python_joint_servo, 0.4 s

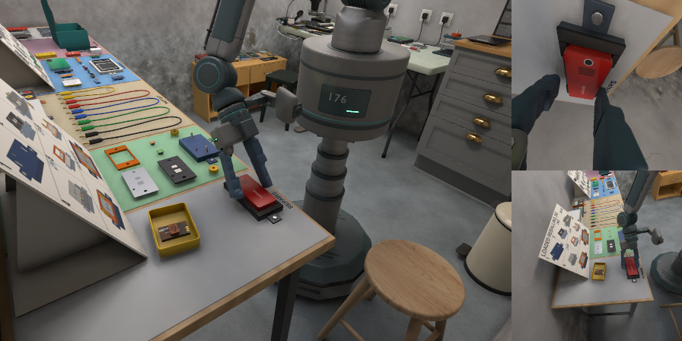R joints 29 60 97 66 45 -138, 595 -131 841, 32 57 -76, -80 59 11, 58. Torso joints 266. Base. Camera 1139 -5 1249, -80 -21 -56, -29 96 5
arm.servo_j([0.510, 1.045, 1.697, 1.146, 0.791, -2.400])
arm.gripper.move(0.058)
torso.move(0.266)
base.move(0.000, 0.000, 0.000)

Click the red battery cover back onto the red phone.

arm.servo_j([0.558, 0.914, 1.760, 1.055, 0.839, -2.332])
arm.gripper.move(0.076)
